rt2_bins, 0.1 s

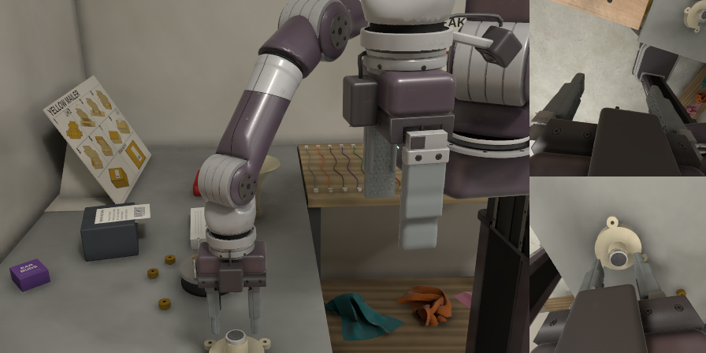R 417 191 900, 0 0 -100, 99 -10 0, 46. L 277 461 1195, -1 0 -100, 0 -100 0, 94. Base. Camera 430 899 1399, -8 -93 -36, -99 10 -3

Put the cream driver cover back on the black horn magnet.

0 128 128 123 128 128 128 130 128 128 128 128 128 128 0 128 128 128
